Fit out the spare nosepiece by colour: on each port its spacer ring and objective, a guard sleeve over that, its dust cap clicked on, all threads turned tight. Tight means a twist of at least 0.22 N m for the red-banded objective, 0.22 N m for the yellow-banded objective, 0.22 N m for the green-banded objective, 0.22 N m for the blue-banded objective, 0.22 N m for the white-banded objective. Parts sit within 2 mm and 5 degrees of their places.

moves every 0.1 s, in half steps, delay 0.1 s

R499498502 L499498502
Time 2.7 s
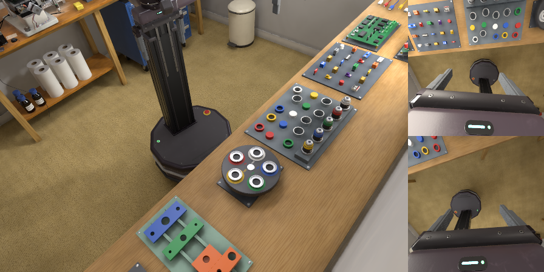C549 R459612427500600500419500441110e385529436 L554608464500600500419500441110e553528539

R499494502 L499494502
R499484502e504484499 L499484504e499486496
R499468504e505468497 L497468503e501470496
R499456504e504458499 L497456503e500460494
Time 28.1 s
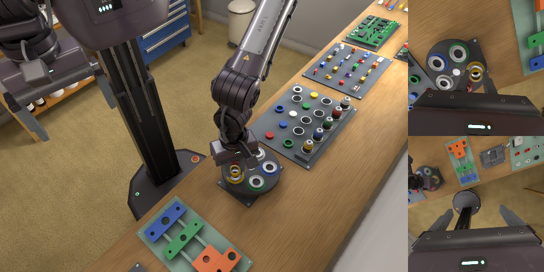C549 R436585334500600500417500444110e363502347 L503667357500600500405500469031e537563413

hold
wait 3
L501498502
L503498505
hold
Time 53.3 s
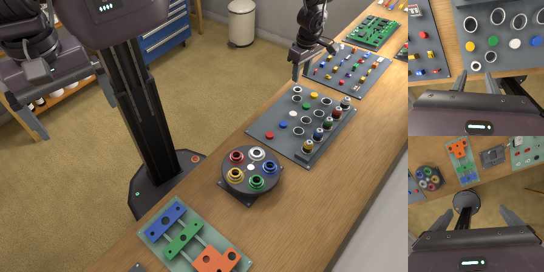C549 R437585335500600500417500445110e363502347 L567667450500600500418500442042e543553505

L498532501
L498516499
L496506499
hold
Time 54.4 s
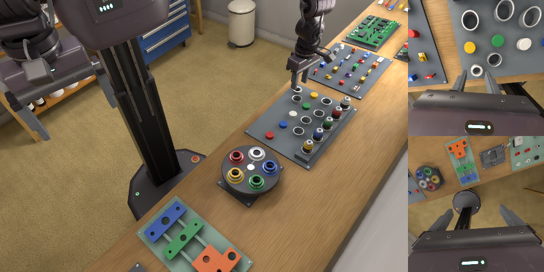C549 R437585335500600500417500444110e363502347 L567675451500600500418500442042e545554501

L496498499
hold
hold
L496514501
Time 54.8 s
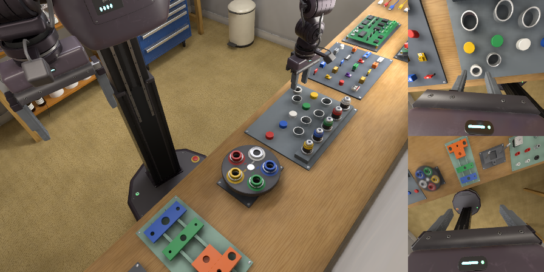C549 R437585335500600500417500444110e363502347 L567675450500600500418500442042e545554500

L496532501
L498530501
L498518499
L498508501
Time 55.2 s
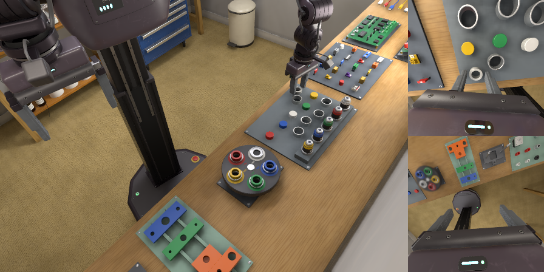C549 R437585335500600500417500444110e363502347 L567681450500600500418500442042e547555497

hold
hold
L498496499500500500460
L498498499500500500460
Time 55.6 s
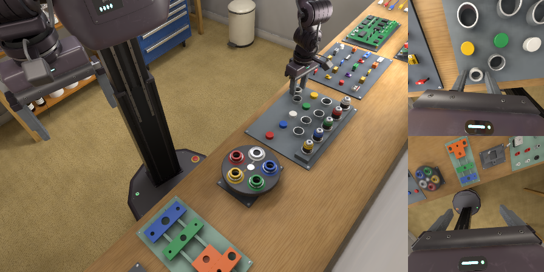C549 R437585335500600500417500444110e363502347 L567682451500600500418500442042e548556496

L498498499500500500460
hold
hold
L498498501500500500469
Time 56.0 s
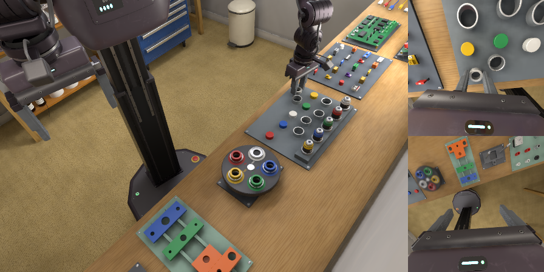C549 R437585335500600500417500444110e363502347 L567681450500600500418500442030e548556496

hold
hold
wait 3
L496488499
L495474496
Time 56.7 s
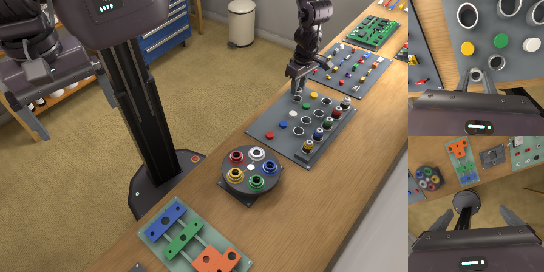C549 R437585335500600500417500444110e363502347 L567681450500600500418500442030e548556496

L491448489
L484426477
L470428457
L459442439
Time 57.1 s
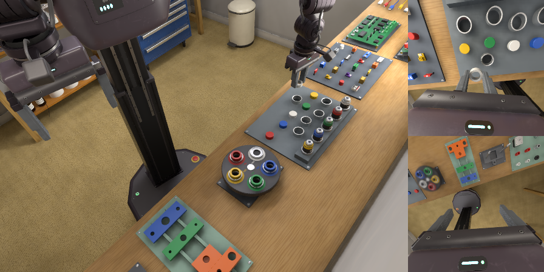C549 R437585335500600500417500444110e363502347 L565669446500600500418500442030e545553501

L451466422
L447486415
L443496412
L443498412e533508418
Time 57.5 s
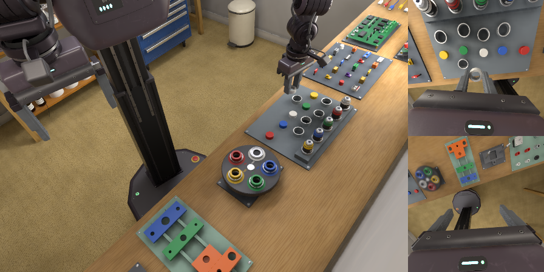C549 R437585335500600500417500445110e363502347 L554663429500600500418500442030e549554494

L443498414e528508406
L443496414e522512406
L443498414e514514402
L443498412e509514401
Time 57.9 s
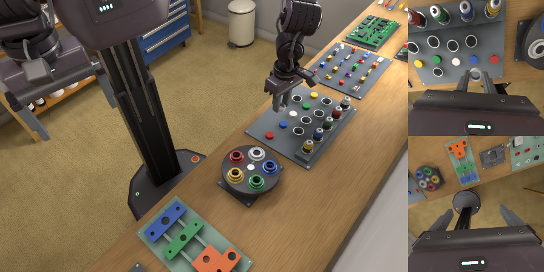C549 R437585335500600500417500444110e363502347 L541663409500600500418500442030e555557475

L445498412e501512399
L446498417e493512403
L449498422e487510409
L453498431
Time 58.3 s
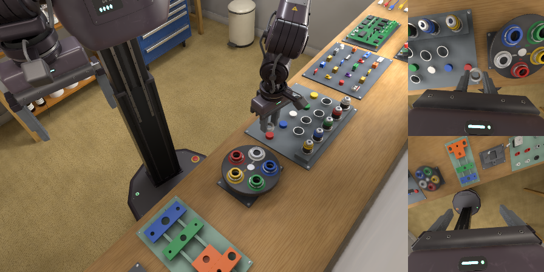C549 R437585334500600500417500444110e363502347 L530663389500600501418500442030e555559453

L462498442
L471498455
L477498469
L485498479
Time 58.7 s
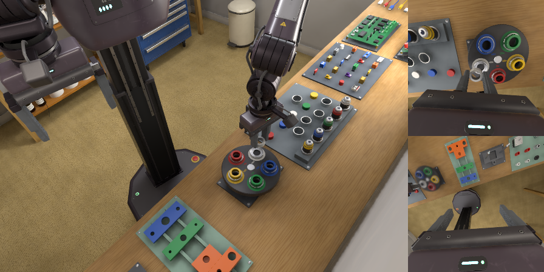C549 R436585334500600500417500444110e363502347 L522663377500600500418500442030e552562438

L492500490
L497502497
L499510502
L499520502
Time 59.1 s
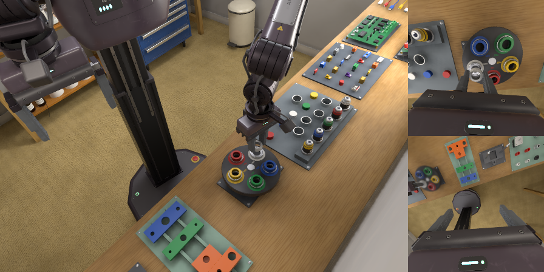C549 R436585335500600500417500444110e363502347 L520663374500600500418500442030e550562434

L499520502
L499512502
L499504502
hold
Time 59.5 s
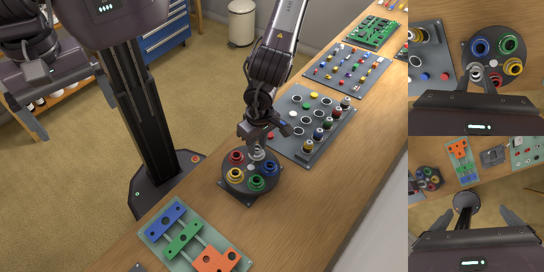C549 R437585334500600500417500444110e363502347 L520667374500600500418500442030e550564434

hold
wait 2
L501500502
hold
hold
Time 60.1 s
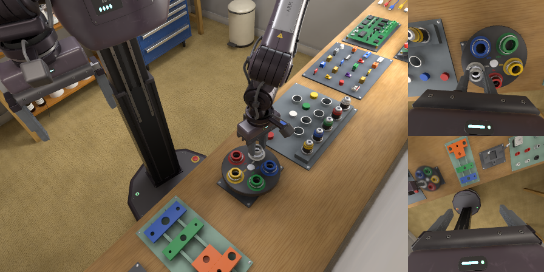C549 R437585334500600500417500444110e363502347 L521667374500600500418500442030e550565434

L499498504
hold
hold
L499502502
L497506503
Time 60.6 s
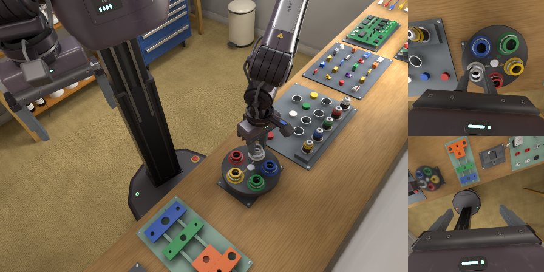C549 R437585335500600500417500444110e363502347 L521667375500600500418500442030e550565434

L497508503
L499510502
L499508502
L499506502
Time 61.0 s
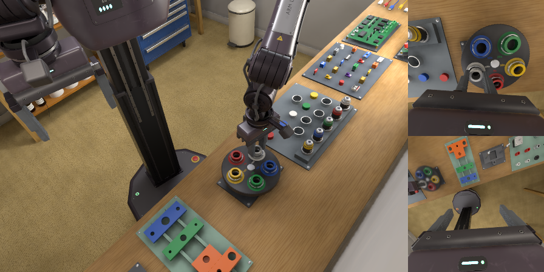C549 R437585334500600500417500444110e363502347 L521669375500600500418500442030e549566434

hold
hold
L499498502
hold
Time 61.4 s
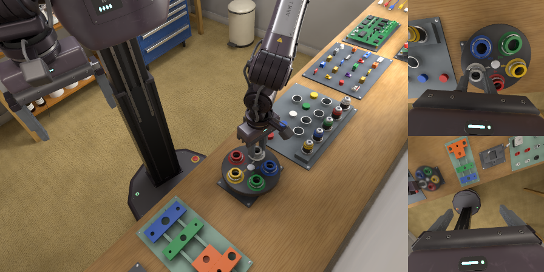C549 R436585335500600500417500444110e363502347 L521670375500600500418500442030e549566434

hold
hold
L499498502500500500512
hold
hold
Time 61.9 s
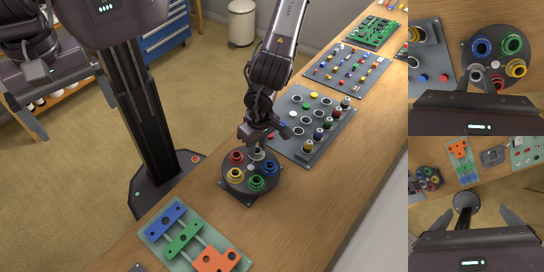C549 R437585335500600500417500444110e363502347 L521670375500600500418500442030e549566434

hold
hold
hold
L499496502
L499486504
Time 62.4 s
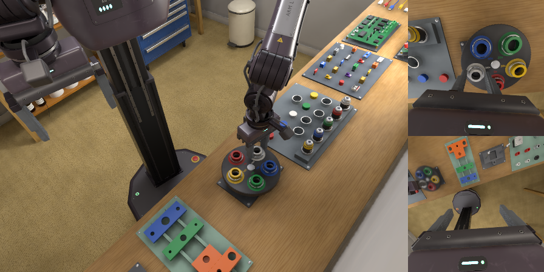C549 R437585334500600500417500444110e363502347 L521670375500600500418500442042e549566434

L503472505
L514456510
L530456519500500500497
L550470530
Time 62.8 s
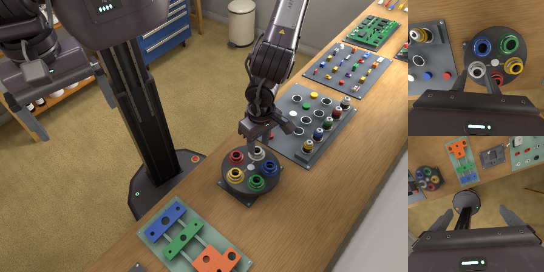C549 R436585334500600500417500444110e363502347 L522664376500600500418500442042e551563436

L568488539
L583496546e514486554
L588498549e512480553
L590500550
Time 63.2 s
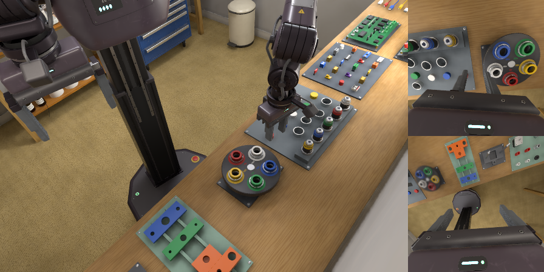C549 R437585335500600500417500444110e363502347 L537660383500600500418500442039e555559448

L590500550
L588500549
L587498547
L589498547
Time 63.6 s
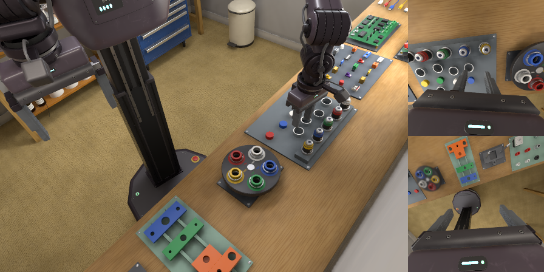C549 R437585335500600500417500444110e363502347 L557660394499600500418500442039e556557460

L585498546
L577498544e501494513
L566498539e501494504
L556496530e500500500
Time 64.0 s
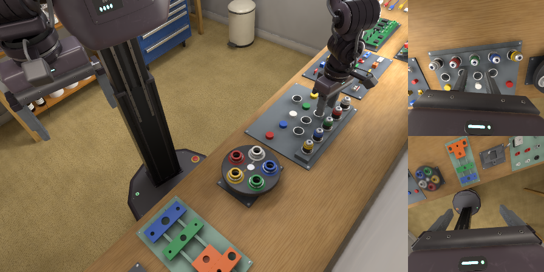C549 R437585335500600500417500445110e363503347 L577660404499600500418499442039e556556466

L541498524e499498498
L529498516
L518498511
L507498506
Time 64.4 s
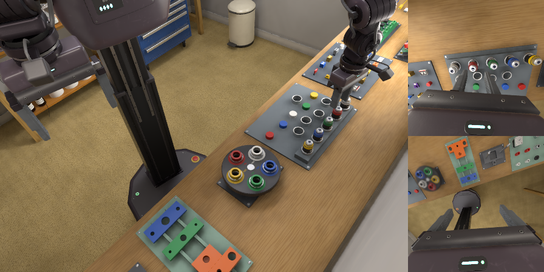C549 R437585335500600500417500444110e363502347 L587660410499600500418500442039e556555467

L501502504
L498512501
L496520501
L496518499
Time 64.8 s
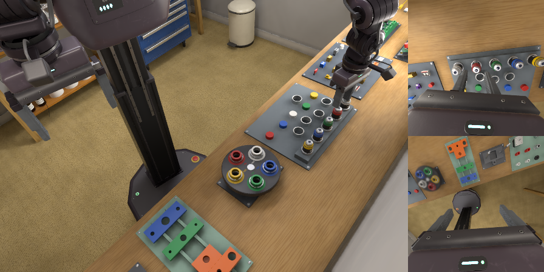C549 R437585335500600500417500444110e363502347 L589662410500600500418500442039e556556467

L498510499
hold
L496498501
hold
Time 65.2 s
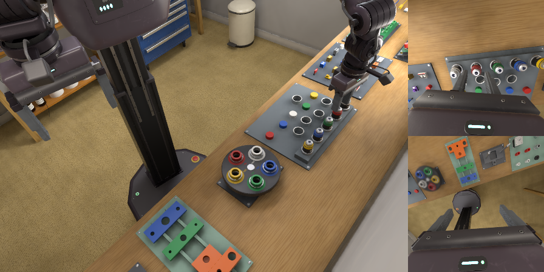C549 R437585335500600500417500444110e363502347 L588665410500600500418500442039e556557466

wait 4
L496498501
hold
L496496501
hold
L498498499
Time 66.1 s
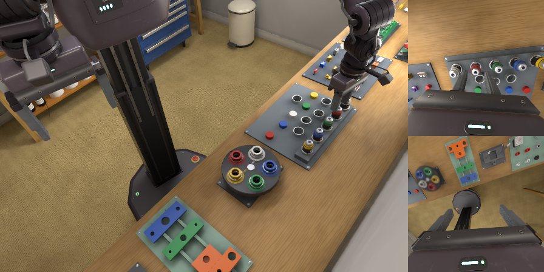C549 R437585335500600500417500444110e363502347 L588665410500600500418500442039e556557466

L498510499
L498526501
L498536501
L496538501
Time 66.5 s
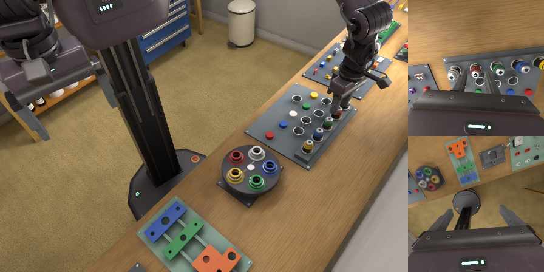C549 R437585335500600500417500444110e363502347 L588669410500600500418500442039e556559465

L496528501
L498516501
L496506499
L498500499
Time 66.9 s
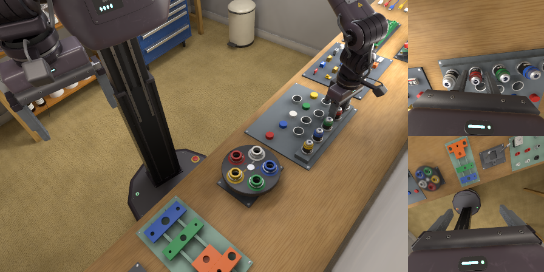C549 R437585335500600500417500444110e363502347 L588675410500600500418500442039e555562462

L498498501
L498498501500500500461
hold
hold
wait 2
